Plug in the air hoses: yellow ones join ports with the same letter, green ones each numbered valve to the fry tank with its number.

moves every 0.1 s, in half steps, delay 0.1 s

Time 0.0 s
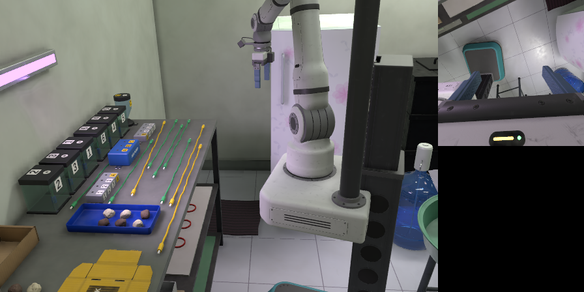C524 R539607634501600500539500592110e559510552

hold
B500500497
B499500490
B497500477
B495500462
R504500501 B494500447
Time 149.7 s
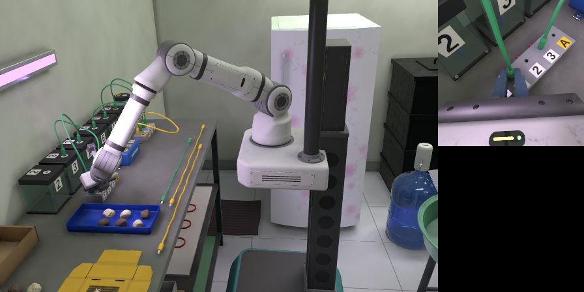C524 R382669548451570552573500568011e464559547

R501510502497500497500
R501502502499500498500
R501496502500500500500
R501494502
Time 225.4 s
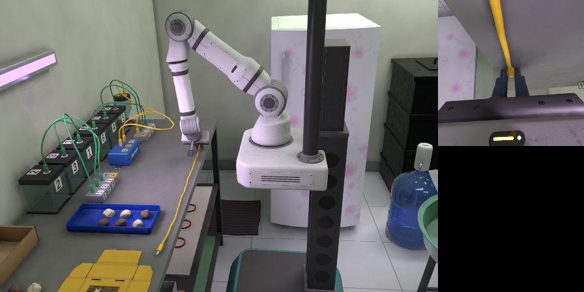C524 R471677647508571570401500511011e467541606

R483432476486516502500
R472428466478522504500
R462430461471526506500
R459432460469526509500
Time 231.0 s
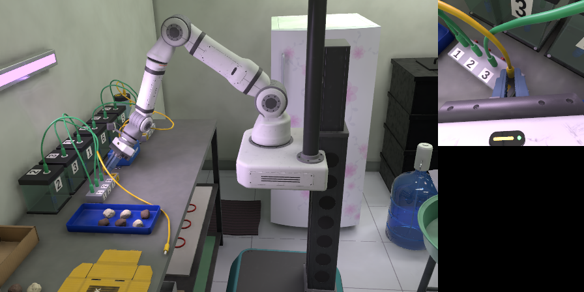C524 R386670579441570460445502583011e463545598

hold
hold
hold
hold
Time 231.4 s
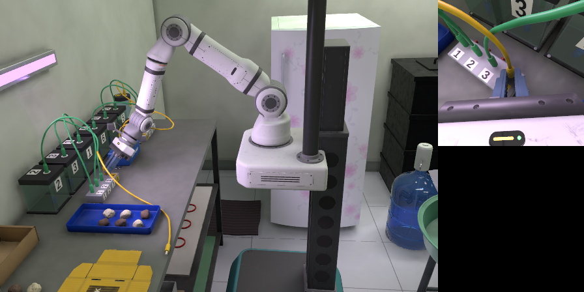C524 R386670579441570460445502584011e463545598

hold
R502498499499500498510
R500498500
R498496499
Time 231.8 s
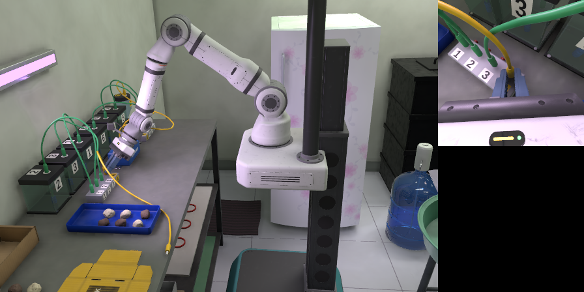C524 R386670579442571460445502584011e463545598

R495492497
R495492497
hold
hold
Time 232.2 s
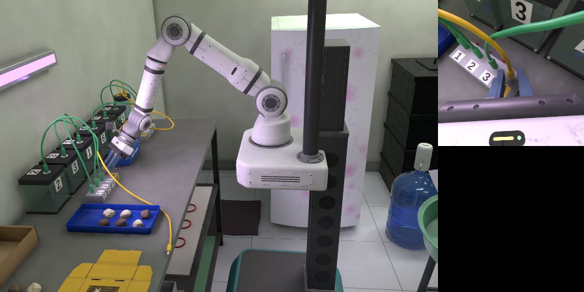C524 R385668578442571460445502584021e463545598

R500500500500500500479
hold
hold
hold
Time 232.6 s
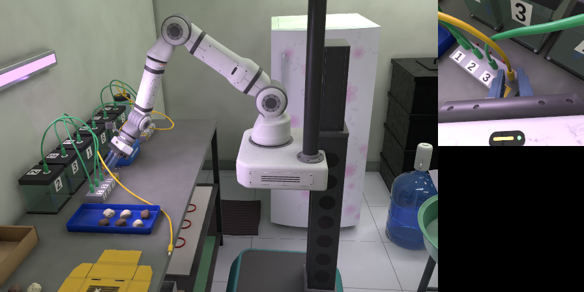C524 R385668578442571460445502584014e463545598

hold
hold
hold
hold
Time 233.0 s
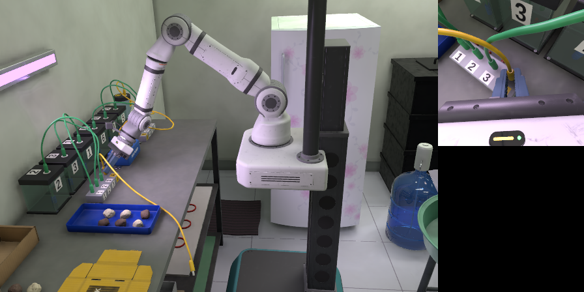C524 R385668578442571460445502584011e463545598

hold
hold
hold
hold
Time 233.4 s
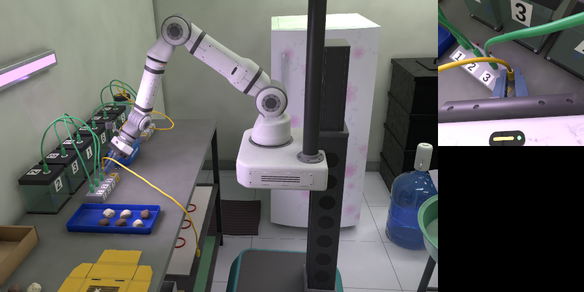C524 R385668578442571460445502584011e463545598

hold
hold
hold
hold
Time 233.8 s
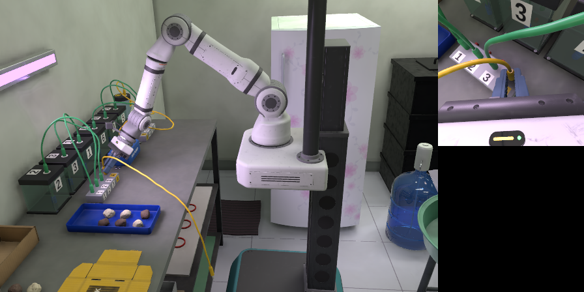C524 R385668578442571460445502584011e463545598

hold
R502500501496500509500
R504502501493500519500
R504508501496500514500
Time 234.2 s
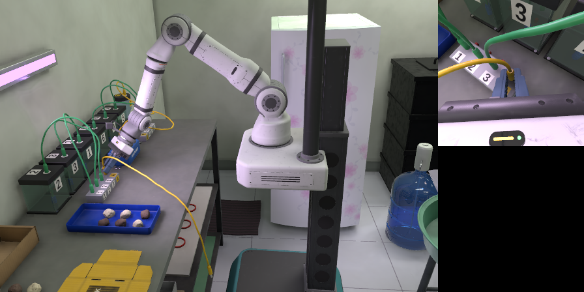C524 R385668578439568459445502584011e463546599

R502518499501500502500
R500526500503500495500
R500534500504500493500
R500538500
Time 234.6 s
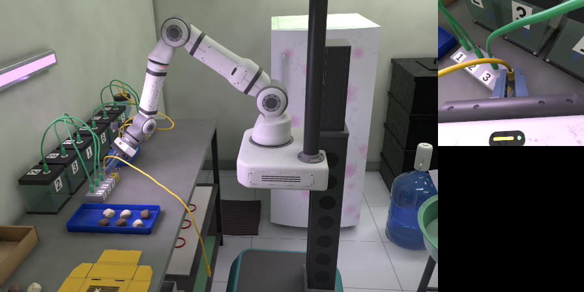C524 R386668578436564457445500584011e462546599

R500542500
hold
R500532500
R500520500503500495500
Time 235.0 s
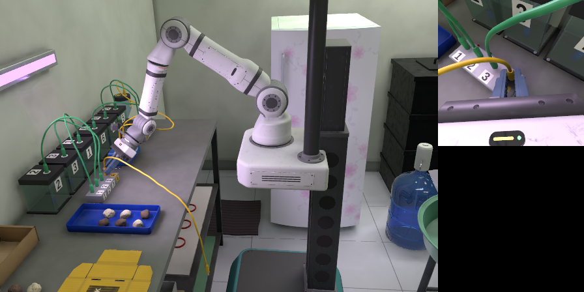C524 R386669578436564457445500583011e461547599

R502510501501500498500
R502502501500500500500
R502496501
hold
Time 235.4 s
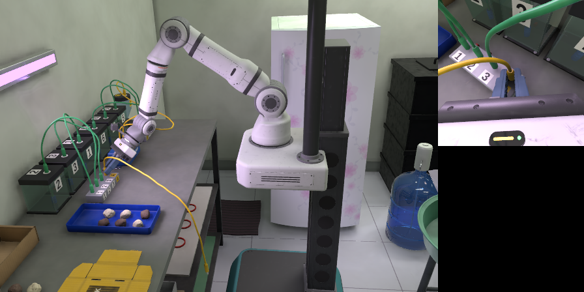C524 R386669578436564457445500583011e462547599

hold
hold
hold
hold
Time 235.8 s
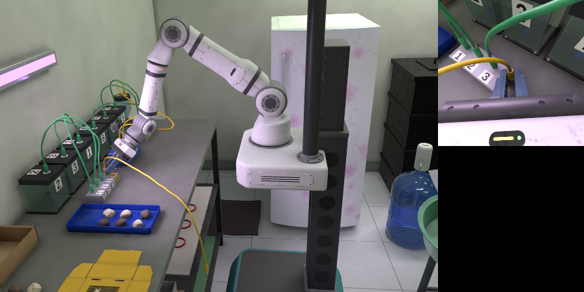C524 R386669578436564457445500583011e462547599

hold
hold
hold
hold
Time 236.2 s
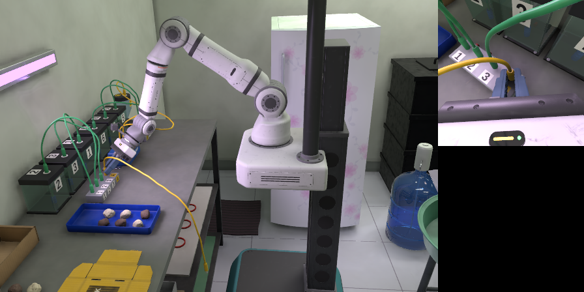C524 R386669578436564457445500583011e462547599

hold
R502494501498500501510
hold
hold
hold
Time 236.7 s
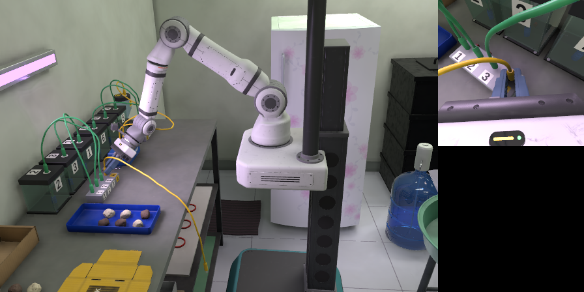C524 R386669578436563457445501583020e462546599

hold
R500502500
R507494504
R518478512
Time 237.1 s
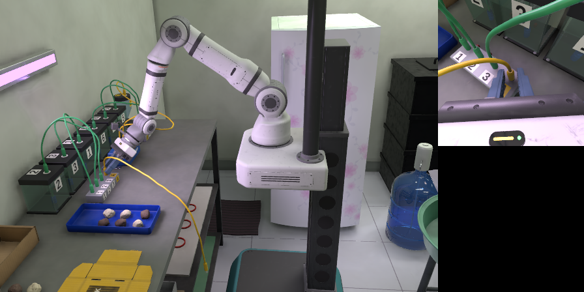C524 R386669578436563457445501583021e462546600

R532464516502502499500
R541456513505504495500
R554454501506508486500
R570450489510512476500
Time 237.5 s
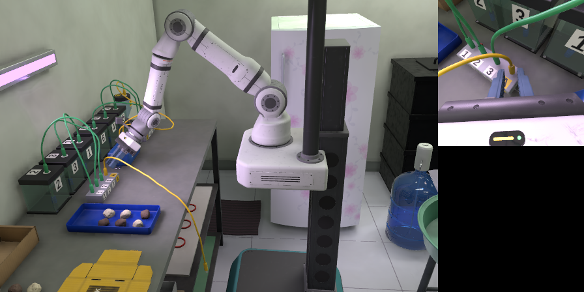C524 R392662581437566459446500584021e470537599

R585448476513516471500
R593448467515520471500
R591454455513524471500
R590458443511526472500
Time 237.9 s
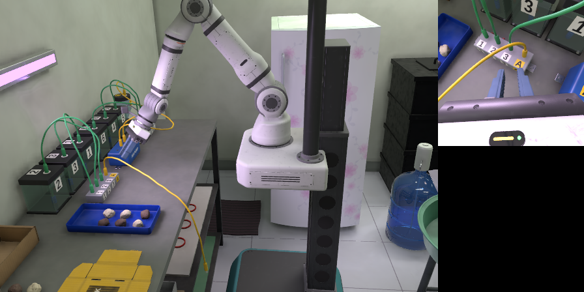C524 R409651577446580473457501590021e489522590

R582468431510528476500
R574478423507528481500
R565494423504526484500
R550502436501520489500
